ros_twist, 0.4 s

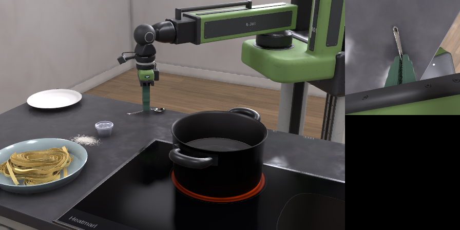R 613 129 17, 1 0 -100, -16 -99 0, 4. Camera 982 1586 624, -28 -88 -39, -95 31 0

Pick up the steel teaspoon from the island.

twist: {linear: {x: 0.001, y: -0.002, z: 0.000}, angular: {x: 0.00, y: 0.00, z: -0.27}}
gripper: {position: 0.000}
